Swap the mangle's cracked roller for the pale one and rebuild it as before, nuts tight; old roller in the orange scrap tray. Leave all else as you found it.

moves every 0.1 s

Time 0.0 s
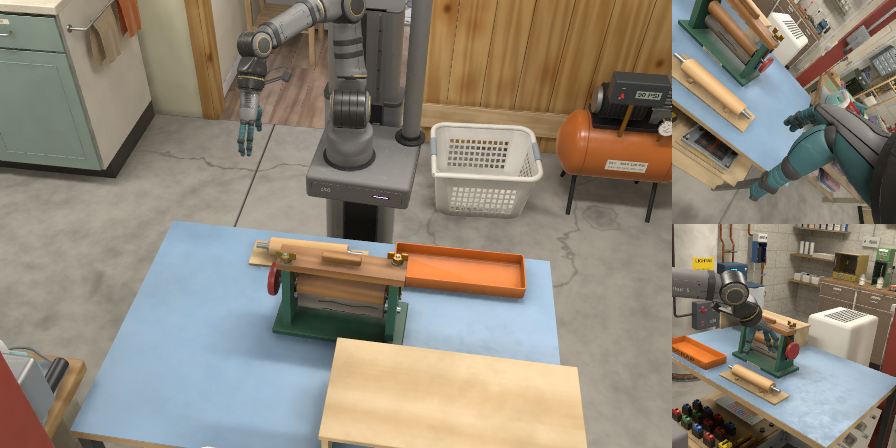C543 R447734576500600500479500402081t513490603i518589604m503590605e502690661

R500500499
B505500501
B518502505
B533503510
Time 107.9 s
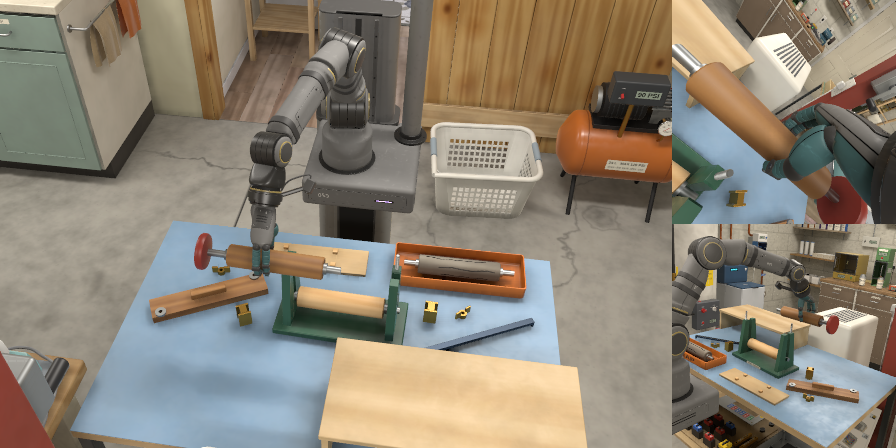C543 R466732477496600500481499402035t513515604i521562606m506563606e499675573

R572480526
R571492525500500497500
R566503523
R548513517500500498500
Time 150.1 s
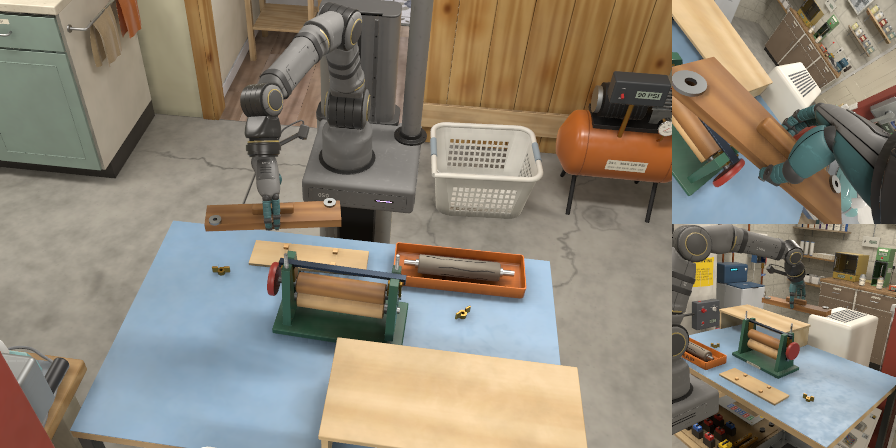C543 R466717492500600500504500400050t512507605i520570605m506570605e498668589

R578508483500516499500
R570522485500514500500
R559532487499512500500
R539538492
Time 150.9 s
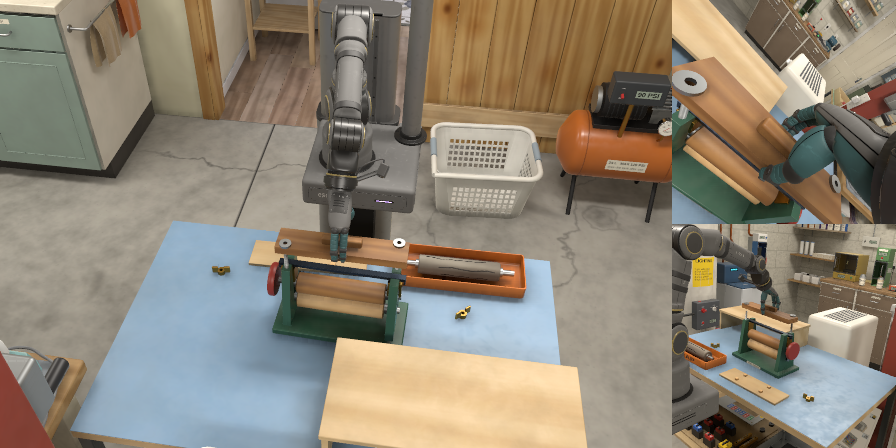C543 R500733485500600499481500402050t512507605i520570605m506570605e505668588

R499500500
hold
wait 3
R498499500
hold
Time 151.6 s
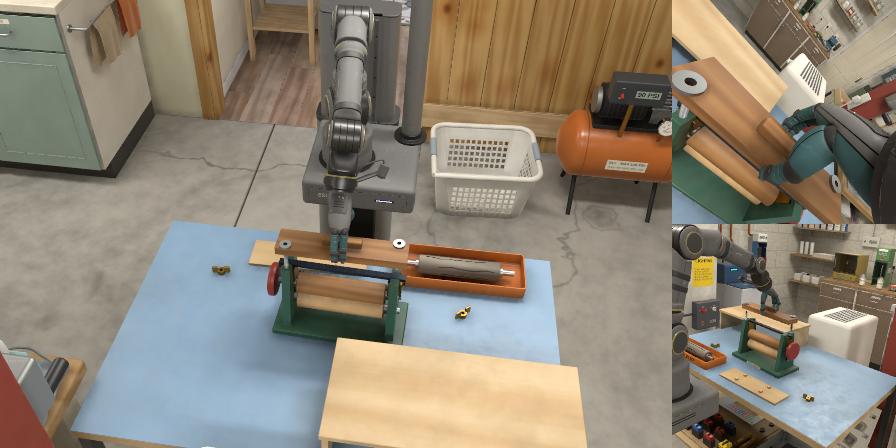C543 R499733485501600499481500402050t512507605i520570605m506570605e505668588

hold
hold
R499500500501501501500
R500502500
R500504500501501501500
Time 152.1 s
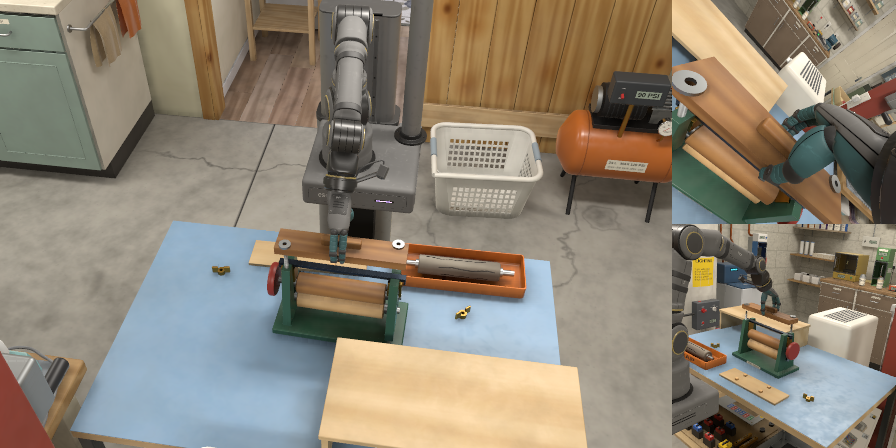C543 R499733485500600500481500402050t512507605i520570605m506570605e505668588

R499504500
R499504500
R499503500
R499504500
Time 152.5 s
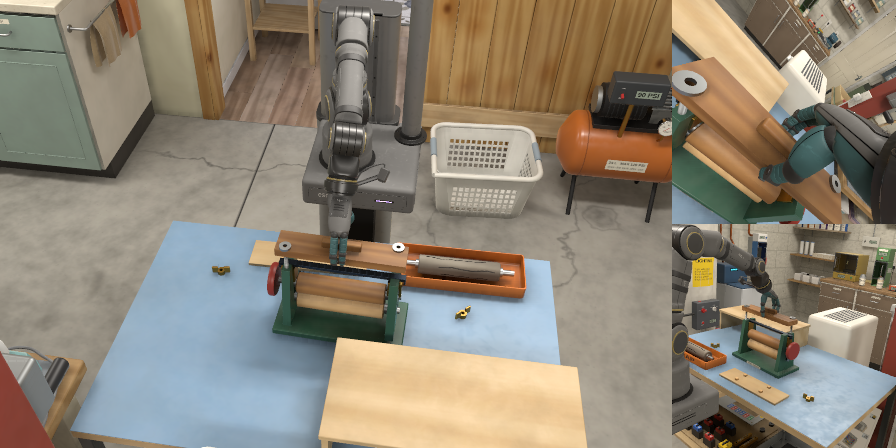C543 R499735485499600501480501402050t512507605i520570605m506570605e505668587

R499503500
R499502500
hold
hold
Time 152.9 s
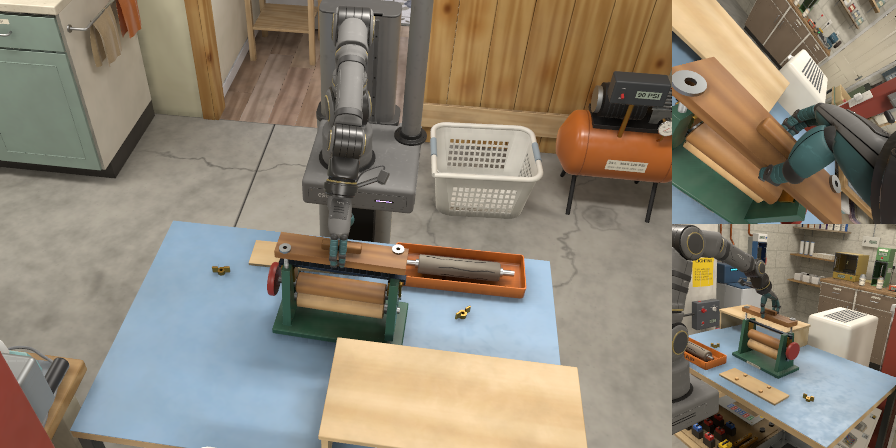C543 R499736485499600501480500402050t512507605i520570605m506570605e505668587

hold
R500503500
R500507500
R500510500
R499510500
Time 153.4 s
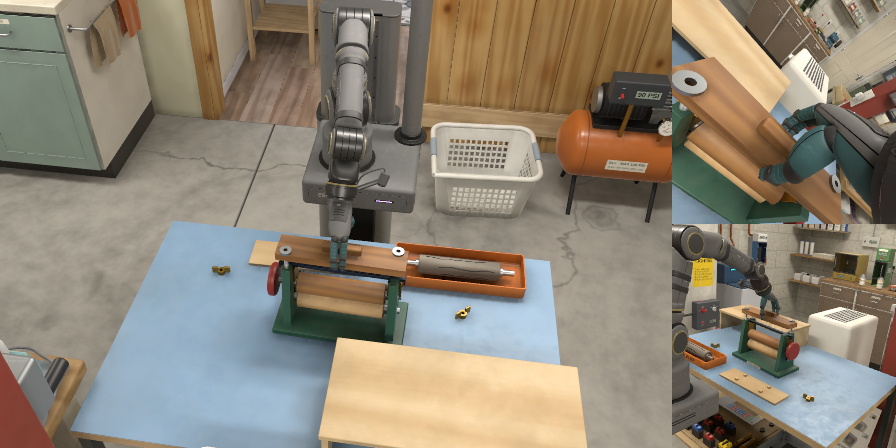C543 R499738486499600501480501402050t512507605i520570605m506570605e506668587

R499510500
R499511501
R499511500
R500510500
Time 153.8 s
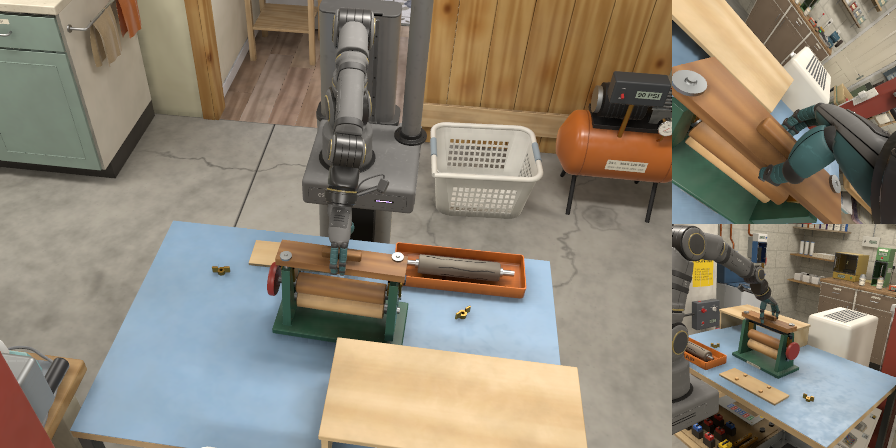C543 R499742486499600501480500402050t512507605i520570605m506570605e506669585

R500508500
R500505500
R499503500
hold
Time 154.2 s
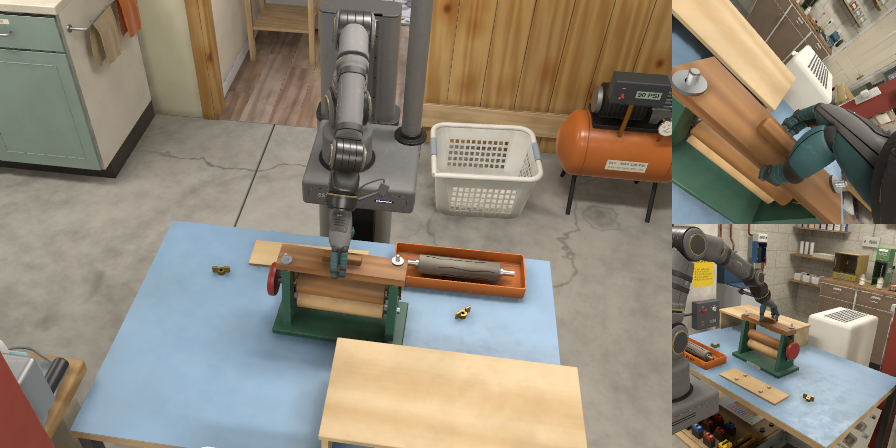C543 R500744486499600501480500402050t512507605i520570605m506570605e506669585

hold
Rt503522497i499490499m500489498
Rt501507500i500497500m500496500
Rt500499500i500501500m500501500
Ri500501500m500501500
Rt500499500i500502500m500502500
Rt500498500i500502500m500502500
Rt500494500i500506500m500505500
Rm500506500
